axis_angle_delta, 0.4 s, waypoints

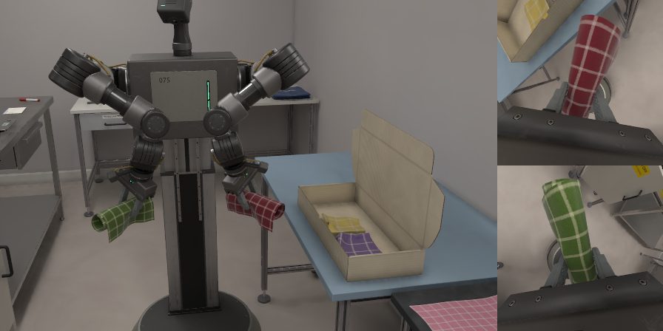R 407 -182 176, -28 -33 -90, -62 -65 44, 45. L 409 174 176, -28 34 -90, 65 -63 -44, 45. Base. Camera 1762 -25 776, -93 13 -34, 14 99 -1

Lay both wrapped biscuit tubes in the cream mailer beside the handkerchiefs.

right position: 0.0 0.0 0.0; gripper: 4.0
left position: 0.0 0.0 0.0; gripper: 4.0
base: 1.8 0.0 0.0
